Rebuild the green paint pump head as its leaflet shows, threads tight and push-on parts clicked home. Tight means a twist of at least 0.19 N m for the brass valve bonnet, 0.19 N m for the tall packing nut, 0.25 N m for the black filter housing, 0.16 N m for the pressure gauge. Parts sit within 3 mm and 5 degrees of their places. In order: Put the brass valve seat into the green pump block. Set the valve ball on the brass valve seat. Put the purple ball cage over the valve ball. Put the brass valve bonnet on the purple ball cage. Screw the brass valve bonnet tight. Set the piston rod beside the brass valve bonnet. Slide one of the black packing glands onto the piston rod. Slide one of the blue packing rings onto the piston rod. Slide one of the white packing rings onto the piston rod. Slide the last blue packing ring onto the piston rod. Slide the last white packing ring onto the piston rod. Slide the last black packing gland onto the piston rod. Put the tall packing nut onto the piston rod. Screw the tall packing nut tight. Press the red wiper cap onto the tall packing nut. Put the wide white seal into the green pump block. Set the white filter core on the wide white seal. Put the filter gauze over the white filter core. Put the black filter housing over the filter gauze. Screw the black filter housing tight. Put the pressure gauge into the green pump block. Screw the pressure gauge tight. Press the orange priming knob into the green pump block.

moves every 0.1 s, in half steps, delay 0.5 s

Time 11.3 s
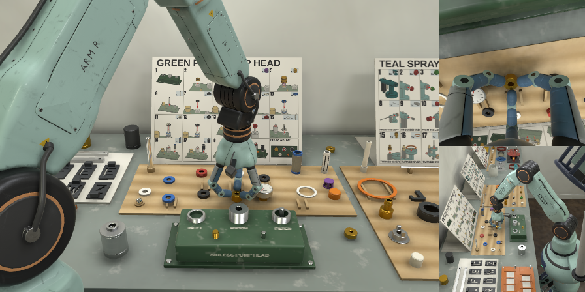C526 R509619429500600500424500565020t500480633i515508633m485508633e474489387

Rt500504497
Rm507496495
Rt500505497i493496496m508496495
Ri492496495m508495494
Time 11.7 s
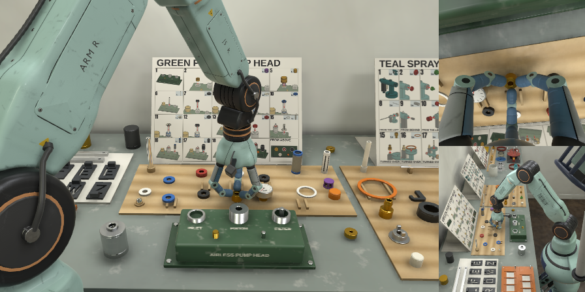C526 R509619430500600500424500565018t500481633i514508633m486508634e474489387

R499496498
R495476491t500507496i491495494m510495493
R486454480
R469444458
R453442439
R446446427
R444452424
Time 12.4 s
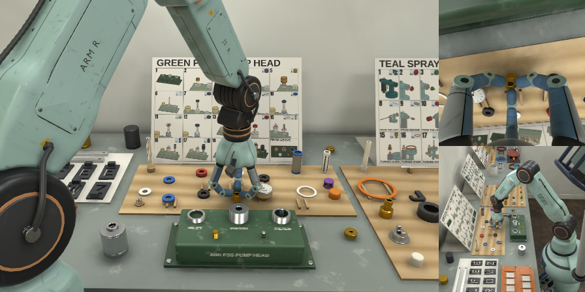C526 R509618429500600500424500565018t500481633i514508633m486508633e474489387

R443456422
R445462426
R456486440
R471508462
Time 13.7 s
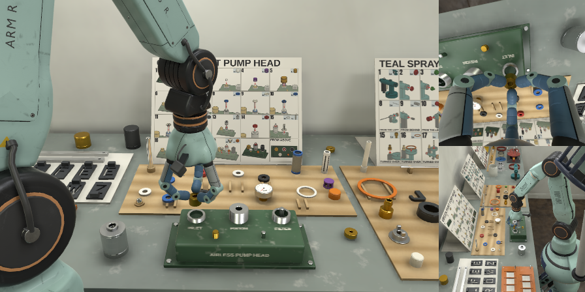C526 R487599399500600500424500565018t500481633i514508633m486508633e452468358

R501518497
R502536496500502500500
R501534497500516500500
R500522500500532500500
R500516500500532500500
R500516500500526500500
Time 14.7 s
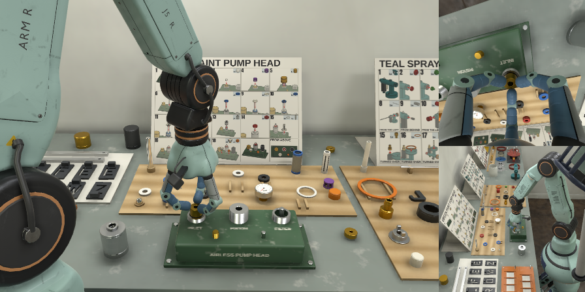C526 R488606398500600500435500576018t500481633i514508633m486508633e456470364

R500498500t500502499i497499498m503498498
Rt500499500i501501500m499501500
R497494502500502500500t500496500i503502500m497502500
R485484514500510500500t500495500i504502500m496502500
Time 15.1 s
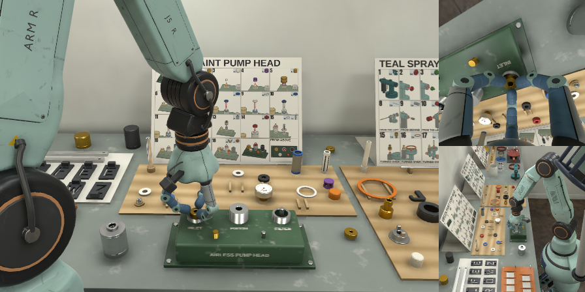C526 R488608398500600500442500581018t500481633i514508633m486508633e457471365

R466476529500520500500i505502500m495502500
R442484548500524500500t500501500i503502500m497502500
R425498562501524502500
R416508570501526502500
R417512569501526502500
R416518570501526502500
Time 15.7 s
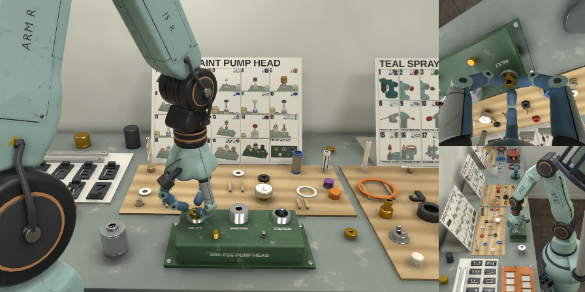C526 R485605400500600500446500584025t500477633i516509633m483509633e454470363

R422524564501524502500
R440532549501522502500
R463536531501518502500
R483524515502510503500
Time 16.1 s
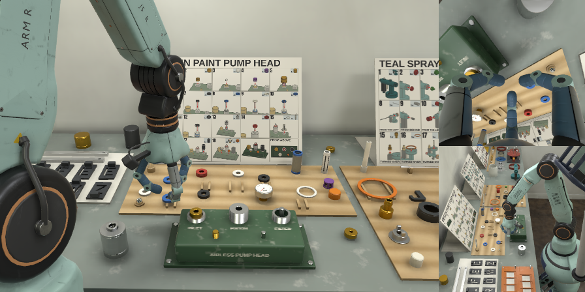C526 R471605412501600500461501592027t500478633i519511633m481511633e450470366

R495510503
hold
R500500500500500500500
hold
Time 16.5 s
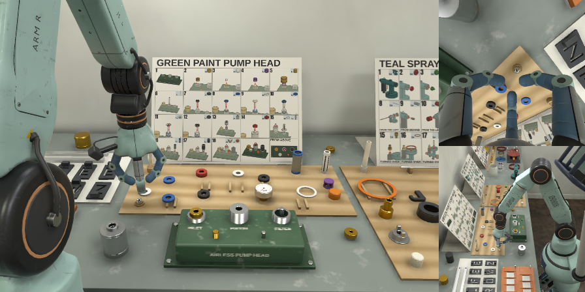C526 R454611425501600499480501598027t500479633i519511633m481511633e446476379

R500500500
hold
hold
R503512494t500506500i495497500m505497500
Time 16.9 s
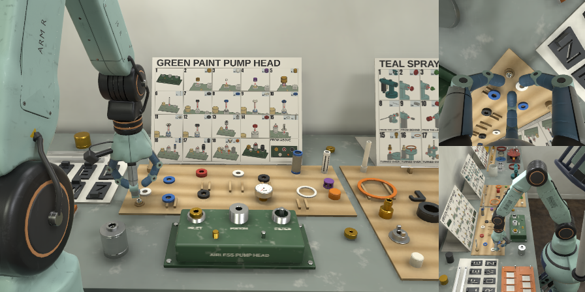C526 R453613426500600500483500599027t500479633i519511633m481511633e446477380

R506524490m505497500
R503532494m505497499
R502532499t500501499i498498499m503498498
R500526500t500503497i495497496m506497496
R500518500t500500499i498499499m502499499
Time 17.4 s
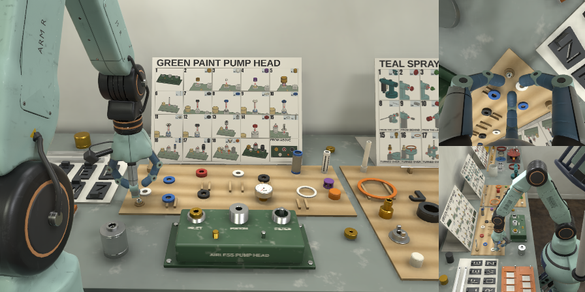C526 R453613426500600500483500599027t500479633i519511633m481511633e446477380

Rt500503498i495497497m504497497
Rt500499502i502501502m498501502
Rm497501502
Ri503502503m497502503
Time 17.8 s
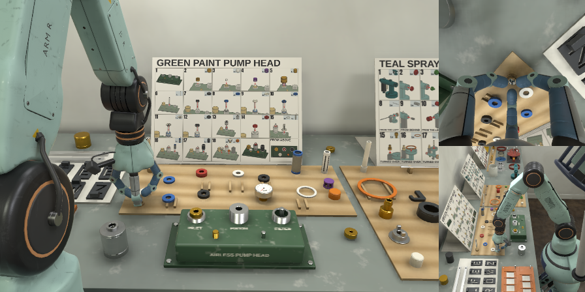C526 R454619425500600499483500599016t500484633i514508633m486508633e447480384

Ri501501501m498501501
Rm500501500
Rt500505500i495497500m505497500
hold
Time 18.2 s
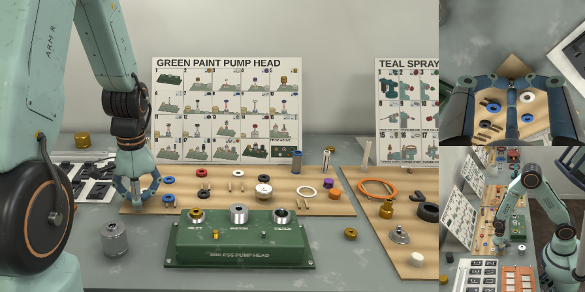C526 R454621425500600500483500599011t500486632i512506631m488506631e447481386

Rt500505500
Rt500502498i497498497m503498497
R500502500t500505495i492496493m508496493
Rt500508493i488493489m512493489
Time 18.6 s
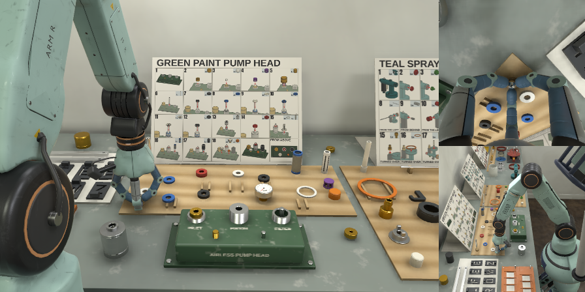C526 R454621425500600500483500599015t500485633i513508633m486508633e447481386

Rt500509494i488493490m512493490
Rt500509494
hold
hold
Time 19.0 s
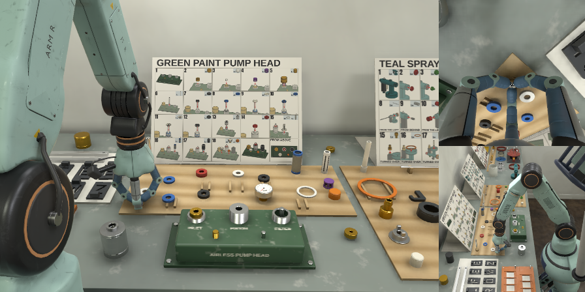C526 R454621425500600500483500599009t500488633i511506634m489507634e447481386

R506478494
R515456486
R536448470
R555450456
R565454448
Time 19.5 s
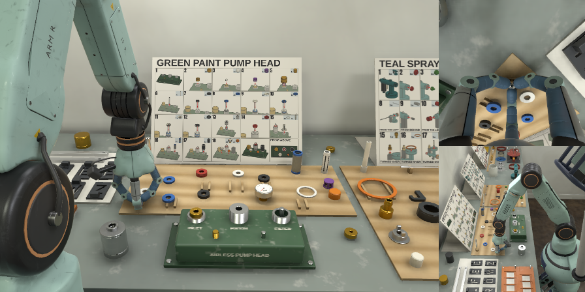C526 R454621425500600500483500599009t500488633i511506633m489506633e447481386

R567458445
R569460444
R571460443
R571464443
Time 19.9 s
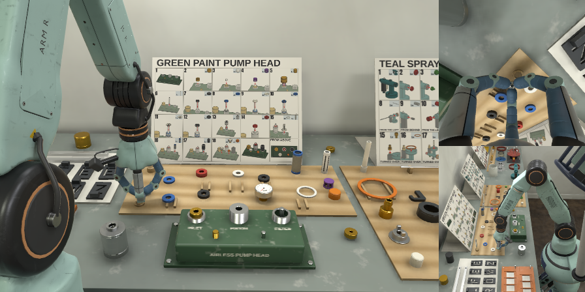C526 R458614422500600500483500599009t500488633i511506633m489506633e448476378

R567474445
R552494458
R533512474
R516514488
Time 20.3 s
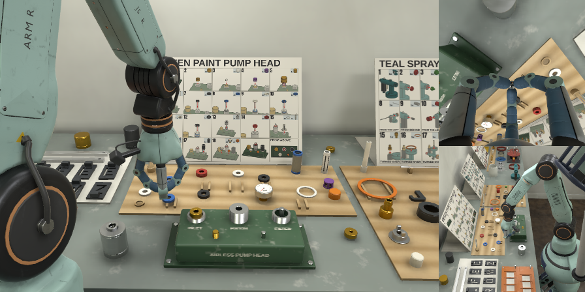C526 R474603409499600501483499599009t500488633i511506633m489506633e451469362

hold
hold
R500500500499500498500
hold
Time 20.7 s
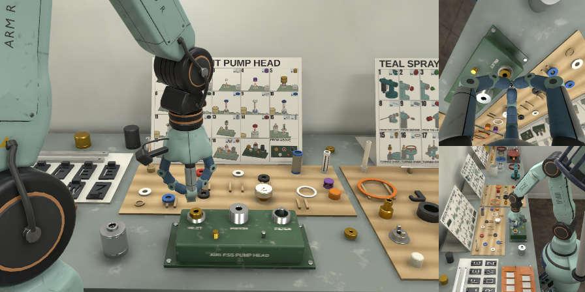C526 R487599399499600501483499599009t500488633i511506633m489506633e452468359

hold
hold
R500518500
R500532500
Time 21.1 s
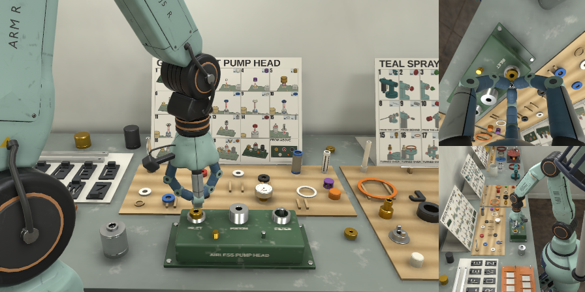C526 R488601398500600500483500599009t500488633i511506633m489506633e453468359

R500530500
R500520500
hold
hold
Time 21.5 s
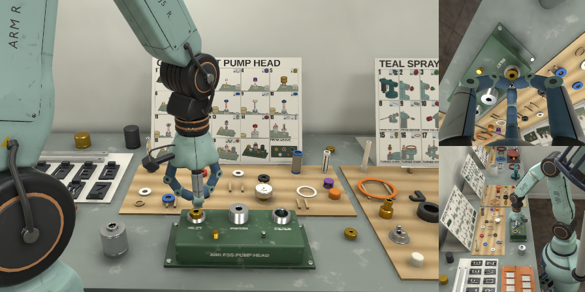C526 R488601398500600500483500599009t500488633i511506633m489506633e454469360

hold
Rt500505497i494496495m507496495
R500498500t500501500i499500500m501500500
Rt500498500i502501500m498501500
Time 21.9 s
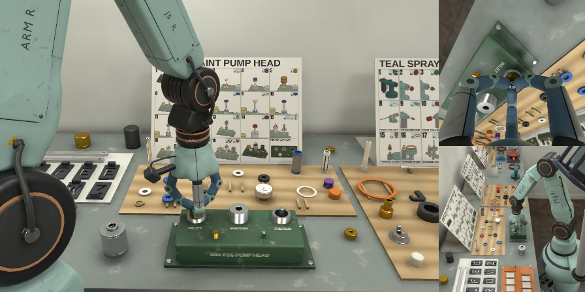C526 R488607398500600499483500598009t500488633i511506633m489506633e456470364

R503494501500502500500t500495500i504502500m496502500
R518482511500512500500t500489500i509505499m491505499
R538472522500520500500t500485500i513507500m487507500
R567478535500524500500t500489500i510506500m490506500
R587488546500524500500
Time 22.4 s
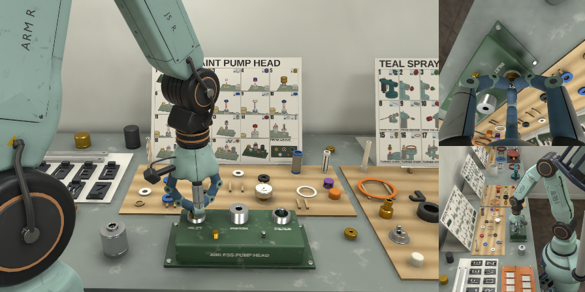C526 R488606398500600500483500598010t500487633i512507633m488507633e456470364

R597496552500524500500
R595500551500524500500
R595500551502524499500
R596500550501524497500
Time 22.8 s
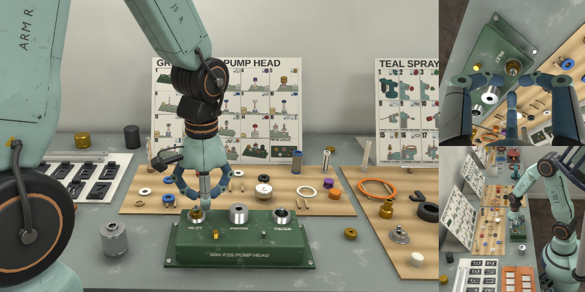C526 R496602403500600500495500600036t500473633i522513633m478513633e458471364

R597502552501526497500
R596502553502526499500
R595502551502524499500
R595502551501524497500
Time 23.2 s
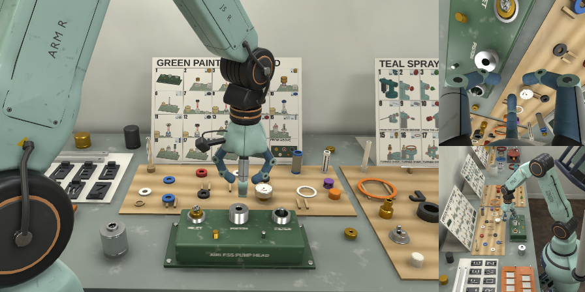C526 R514601413499600499512501599040t500472633i524514633m476514633e468476371

R595502551501524497500
R595504551502524499500
R594516550502524499500
R587530546502524499500
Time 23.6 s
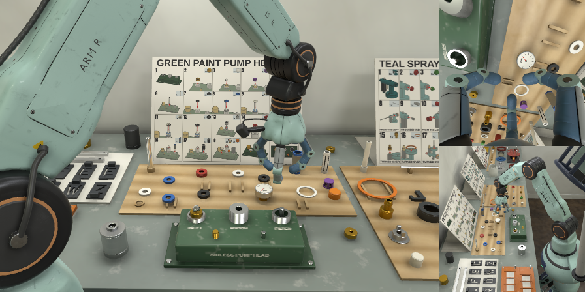C526 R535602425499600500530501595040t500472633i524514633m476514633e480486379

R559544533501520497500
R531550517501514497500
R510532508503508498500
hold
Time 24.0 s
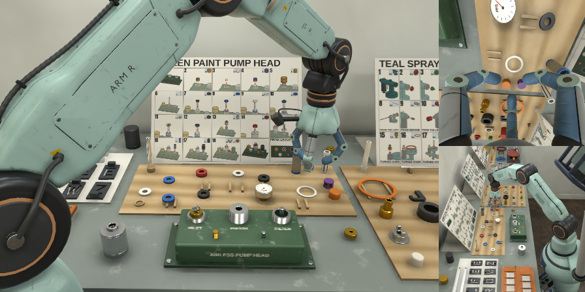C526 R559603438499600499549501587040t500472633i524514633m476514633e497507387

R500500500
hold
hold
hold
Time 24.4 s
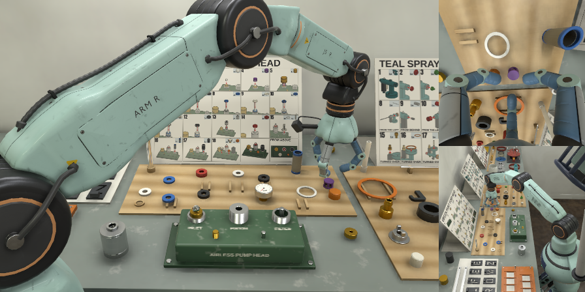C526 R567612442499600499559501581040t500472633i524514633m476514633e503520391

hold
R501516502t500506500i496497500m504497500
R502532503
R502534503t500506500i496497500m504497500
R501526502t500503500i495498500m505498500
R498512501t500502500i495498500m505498500
